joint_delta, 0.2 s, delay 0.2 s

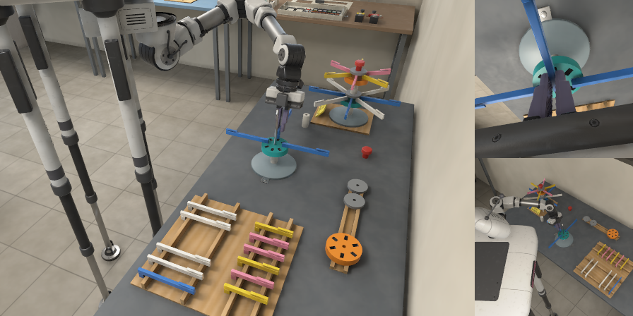R joints -28 106 95 118 66 65 -136, 569 -274 922, -18 -23 -96, 79 -62 0, 7. Torso joints 627. Base. Camera 187 -1162 1538, 21 76 -61, 96 -27 -1

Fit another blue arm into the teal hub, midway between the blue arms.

R503499505500504498499493 B500500500
